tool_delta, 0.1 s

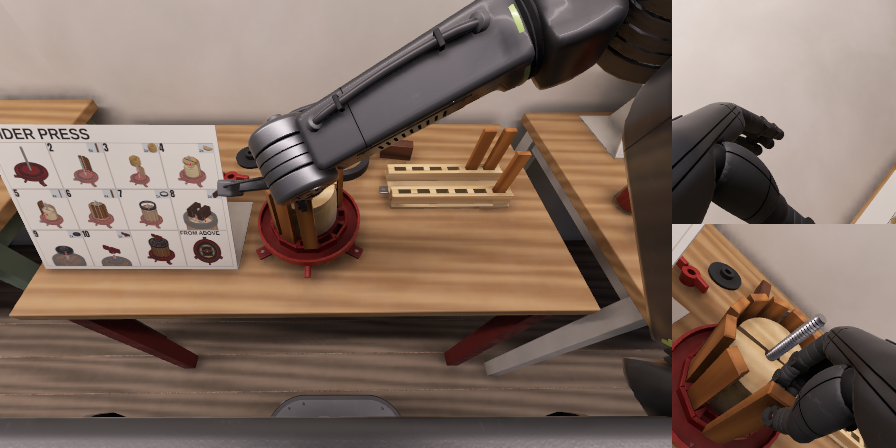R -52 367 308, 0 100 1, 0 -1 100, 7, tips 12 28 104, 20 48 106, 5 49 105, -8 34 48, -18 34 43. L -402 164 325, 27 79 55, -34 62 -71, 81, tips 13 10 103, 18 -89 104, 3 -90 105, -11 -90 102, -24 -88 86. Base. Head 0 54. Camera 583, 0 81 58, 100 0 0

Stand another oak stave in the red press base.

R506510507500501500493t502512496i498492496m500495498r500500500l500501499 L501500500500500500500 B500500500
